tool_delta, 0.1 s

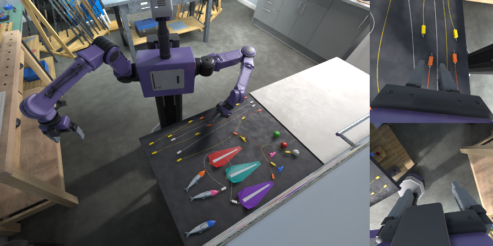R -510 661 400, 0 100 0, -99 0 -14, 94. L 190 880 670, -55 81 -19, -33 0 94, 34. Base. Camera 934, 0 81 59, 100 -1 0

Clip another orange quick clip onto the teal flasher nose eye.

R500500500 L499500501500500500500 B500500500
